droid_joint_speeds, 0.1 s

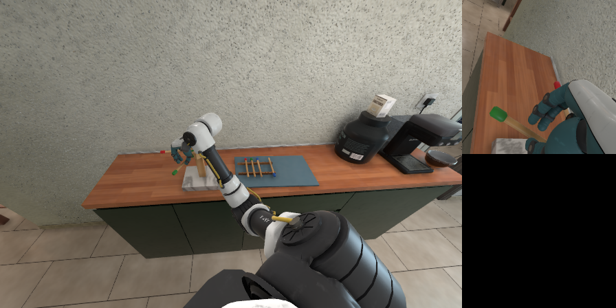R joints 31 18 115 36 -101 -4, 526 -244 228, 10 8 -99, 91 39 12, 16, tips 14 32 124, 24 62 126, 6 62 125, -10 41 66, -21 40 59. Torso joints 457. Base. Head -44 40. Camera 53 -63 659, 55 -53 -65, -69 -72 0

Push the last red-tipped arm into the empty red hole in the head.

[0.00, 0.91, 0.17, 1.12, -0.07, 0.13, 0.84, 0.000, 0.000, 0.000, 0.000, 0.000, 0.000, 0.000, 0.000, 0.000, 0.000, 0.000, 0.000, 0.000, 0.000, 0.000, 0.000, 0.000, 0.000, 0.00, 0.00, 0.00]
